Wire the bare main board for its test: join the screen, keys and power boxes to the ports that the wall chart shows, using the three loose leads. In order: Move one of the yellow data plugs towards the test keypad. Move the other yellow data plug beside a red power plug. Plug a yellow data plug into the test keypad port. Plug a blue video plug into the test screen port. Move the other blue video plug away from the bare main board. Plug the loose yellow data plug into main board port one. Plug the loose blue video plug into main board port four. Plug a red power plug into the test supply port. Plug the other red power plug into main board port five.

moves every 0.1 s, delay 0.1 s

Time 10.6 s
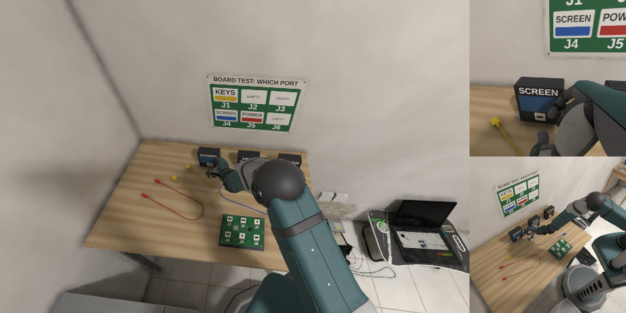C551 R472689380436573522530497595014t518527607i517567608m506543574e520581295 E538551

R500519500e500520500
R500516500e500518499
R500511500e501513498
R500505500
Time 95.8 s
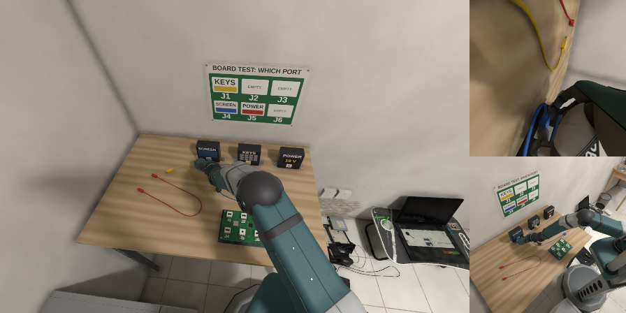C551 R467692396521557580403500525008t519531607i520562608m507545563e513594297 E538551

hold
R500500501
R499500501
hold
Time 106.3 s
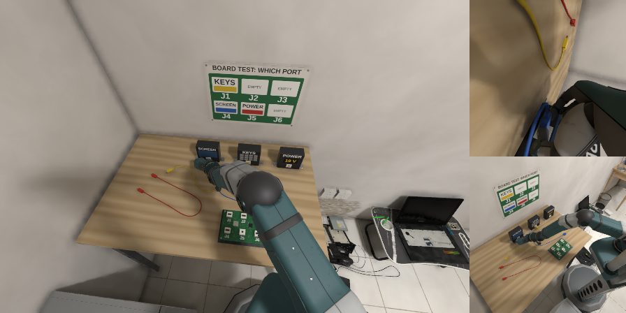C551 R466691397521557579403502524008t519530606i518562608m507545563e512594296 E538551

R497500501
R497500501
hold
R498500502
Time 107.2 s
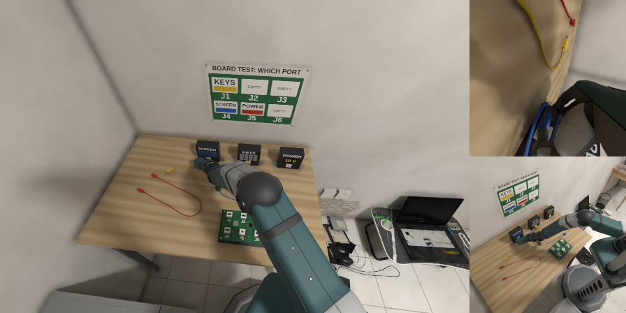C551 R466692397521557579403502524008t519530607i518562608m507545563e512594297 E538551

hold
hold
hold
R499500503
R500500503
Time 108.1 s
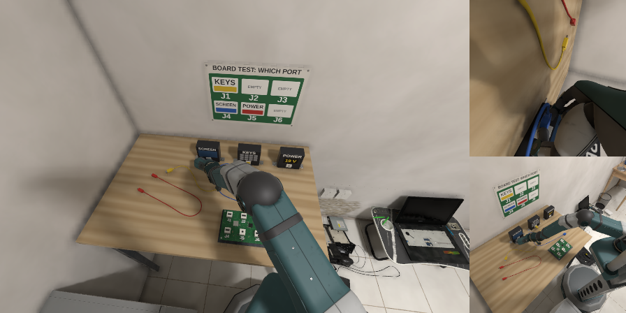C551 R466691397521557579403502524008t519530606i518562608m507545563e513594297 E538551

R500501505500500500500
hold
R500500505
hold
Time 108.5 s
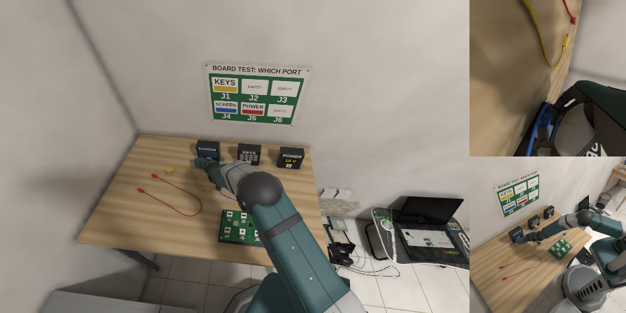C551 R467691398521557579403502525008t519530606i518562608m507545563e513595297 E538551

hold
R499501505
R499502504t498517491i504482490
Rt499521488i505478487
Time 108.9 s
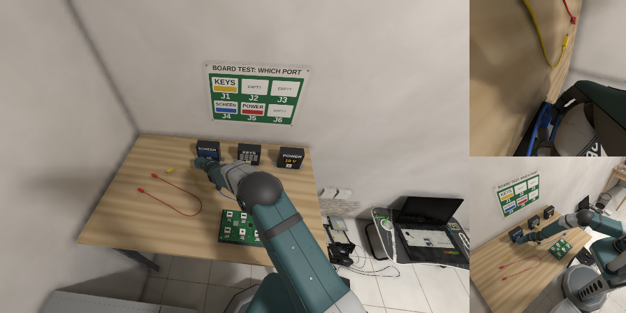C551 R467691398521557579403502525008t519530606i518562608m507545563e513595297 E538551

Rt499521487i505478486
R500502505
R500502506
R500502507
R500502508
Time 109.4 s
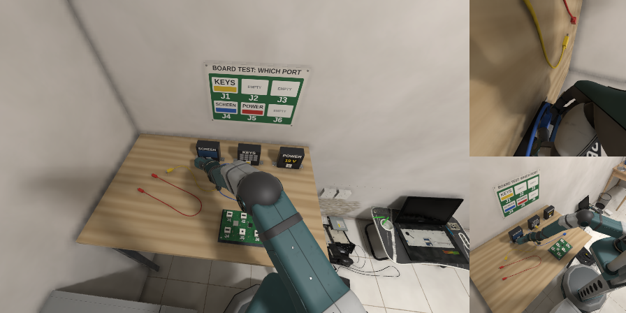C551 R467691398521557579403502525008t519530606i518562608m507545563e513595298 E538551

R499502509t502521488
R499501508
R499501508501500500500
R499501509
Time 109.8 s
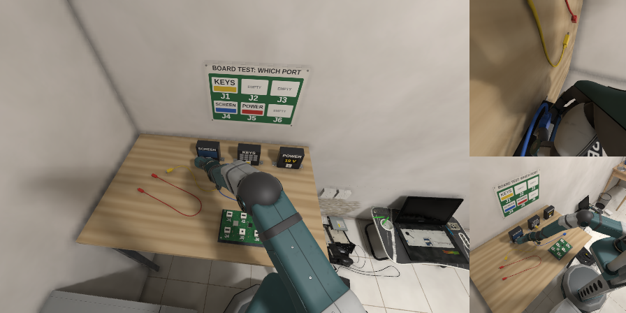C551 R466692399522557579403503525008t520530607i518562607m507545563e513596298 E538551

hold
hold
hold
R499501506
R499501504t500518491i503484491
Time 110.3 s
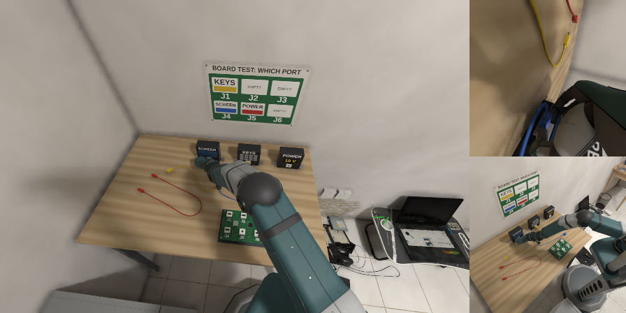C551 R467692400522557580403503524008t520530607i518561607m507545563e513596298 E538551

R499501503t500506497i501494497
Rt500499500i500501500
Rt500496500i499503500
Rt500494501i499505500
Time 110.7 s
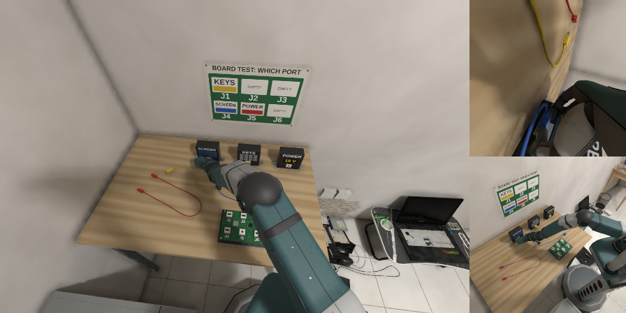C551 R466692399521557580403502524009t520530607i519561607m507545563e513596297 E538551

R499501501
R499500500t499498500
Rt499500499
Rt499501499i500502501m500499503
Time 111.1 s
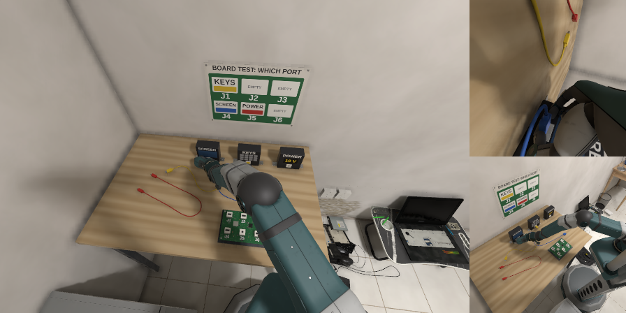C551 R466692399521557580403502524016t520524607i518566606m507545563e513596297 E538551

R501496497500500500500
R500491494i499502501
R499485490500499500500
R499482487t499501500m500500503
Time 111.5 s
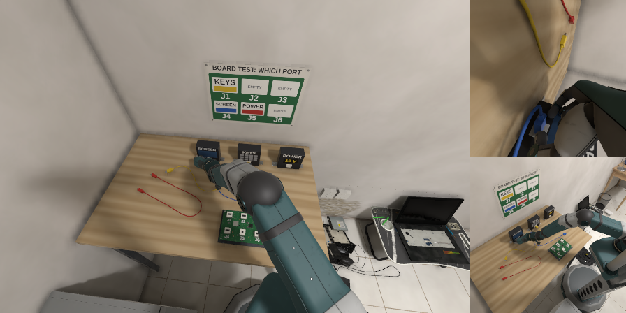C551 R466689398521557580403502524016t519525607i517568607m507544566e513594296 E538551

R499484489500499500500m500500505
R499489492t498501500m500500506
R500494496m500500505
hold
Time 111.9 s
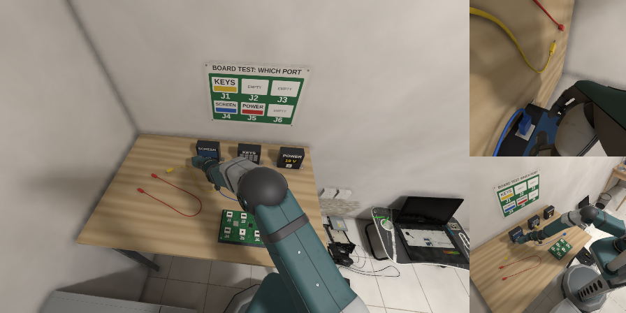C551 R465683393520557580403502523015t518526607i517568607m507543571e513587294 E538551

Rm499500502
hold
R500500500m500500501
R500504499
R500509498
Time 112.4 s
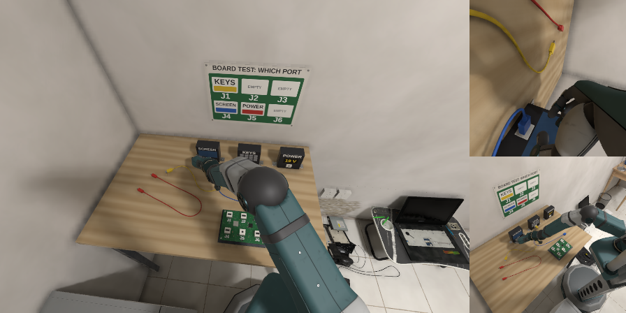C551 R465683393520557580403502523015t517526607i517568607m506543574e513586293 E538551

R501514498499500500500
R501518497
R501516497
R501512497
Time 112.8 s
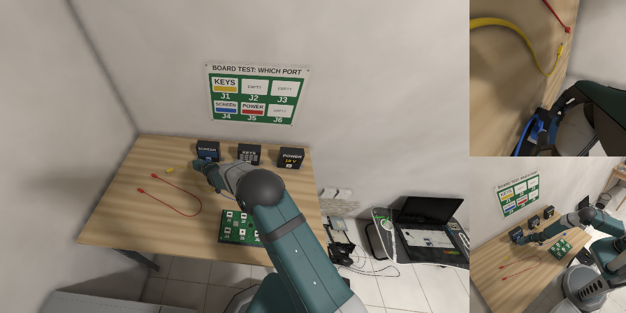C551 R466690392520557579403502523015t517526607i517568607m506543574e512589295 E538551

R500506499
hold
hold
hold
R501499499
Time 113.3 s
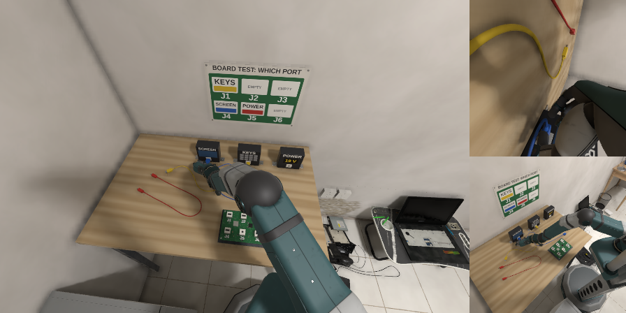C551 R466692392520557579403502523015t517526607i517568607m506543574e512592295 E538551

Rt500505500i500495500
R501499499
hold
R500499500i500495500
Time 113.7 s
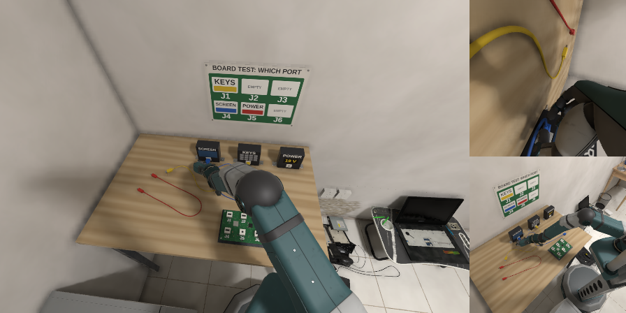C551 R466692391520557579403502523009t517530607i518564608m506543574e512591295 E538551

Rt500501500
Rt500502500i500495500
Rt500503500i500495500
Rt500503500i500495500
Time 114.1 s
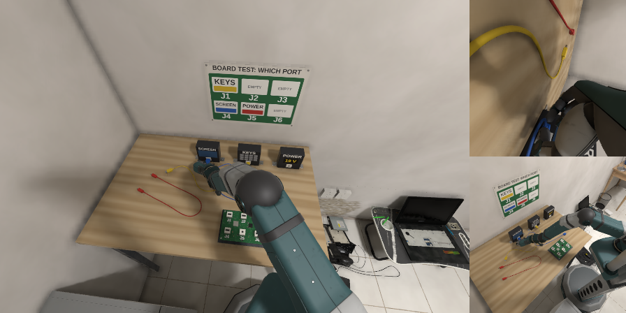C551 R466692392520557579403502523005t517532607i518560608m506543574e512591295 E538551

Rt500503500i500495500
Rt501503500i501495500
Rt500503500i500495500
Rt500503500i501495499
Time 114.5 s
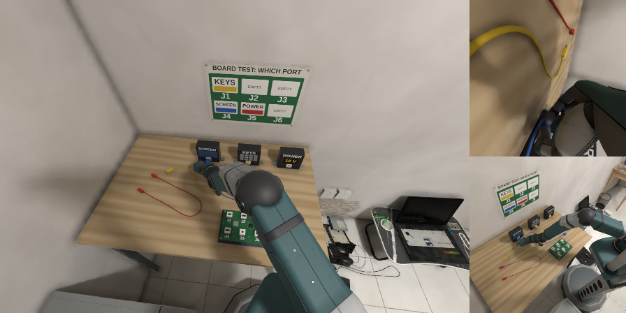C551 R466692392520557579403502523000t518536607i519553608m507543574e512591295 E538551

Rt500503499i501495498
R501500502t500505499
R501500505500500499500t500505499
R502501504t500502498i500498498
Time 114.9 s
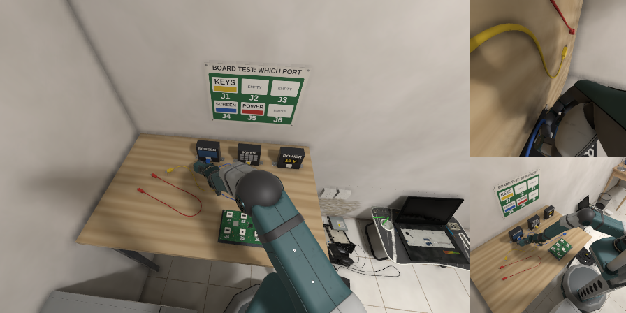C551 R466692392520557579403503523000t518537607i519551608m507543574e512591295 E538551

R503501504t500502498i500497498m500500497
R502501504
R501500505500501501500m500500497
R500500506m500500497
